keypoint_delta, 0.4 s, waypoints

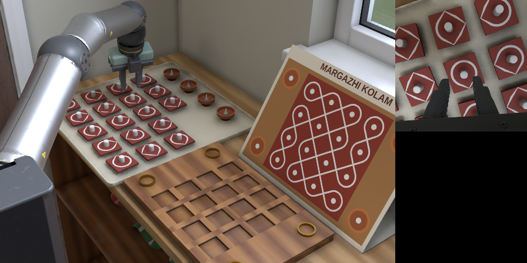R -187 780 1389, -9 97 21, 93 0 37, 31. Camera 851, 0 56 83, 100 0 0

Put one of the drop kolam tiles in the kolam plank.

R503506508499499503500498503
